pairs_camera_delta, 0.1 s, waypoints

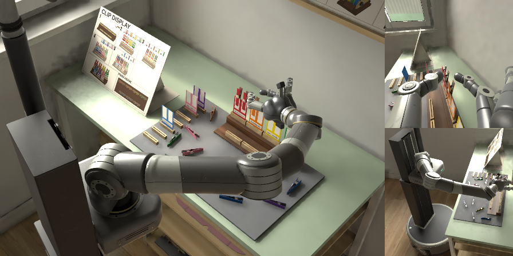R 231 -116 1763, -43 -42 80, 90 -24 36, 24, tips 0 -25 176, 30 123 158, 0 23 178, -30 124 158. Base. Camera 1361, 0 -72 -69

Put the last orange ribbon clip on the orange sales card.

position x=-12 y=-9 z=+3 rotation rx=-5.0 ry=+2.2 rz=-2.2 grip=+1 thumb thumb_x=+0 thumb_y=+0 thumb_z=+0 index index_x=+0 index_y=+1 index_z=-1 middle middle_x=+0 middle_y=+1 middle_z=+0 ring ring_x=+0 ring_y=+1 ring_z=+0 | base forward=+0 left=+0 turn_left=+0.0
